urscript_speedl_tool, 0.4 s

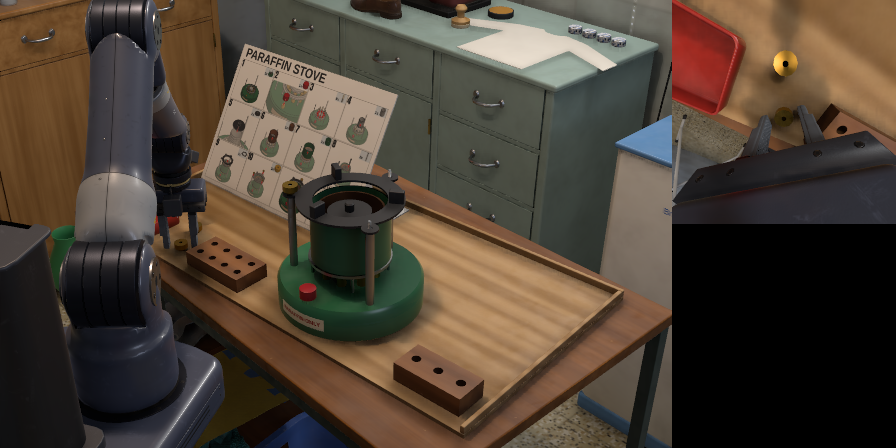R -309 919 1497, 0 100 0, 100 0 3, 41. Base. Camera 946, -1 51 86, 100 2 0

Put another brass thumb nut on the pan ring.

speedl(in_tool([-0.001, 0.001, 0.008, 0.00, -0.01, 0.00]), a=5)
rq_move(254)
set_base([0.000, 0.000, 0.000])
